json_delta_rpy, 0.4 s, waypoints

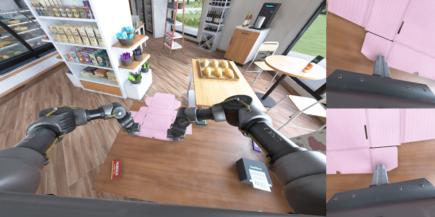R 505 -47 17, 18 9 -98, 2 -100 -9, 0. L 537 231 17, 18 -8 -98, 1 -100 8, 0. Base. Camera 129 5 733, 68 4 -73, 6 -100 0

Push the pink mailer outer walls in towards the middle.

{"right": {"position": {"x": 9.4, "y": -2.4, "z": 8.6}, "rotation": {"roll": -0.1, "pitch": 0.3, "yaw": 0.0}}, "left": {"position": {"x": 10.6, "y": 0.6, "z": 8.5}, "rotation": {"roll": -0.1, "pitch": 0.5, "yaw": 0.0}}}
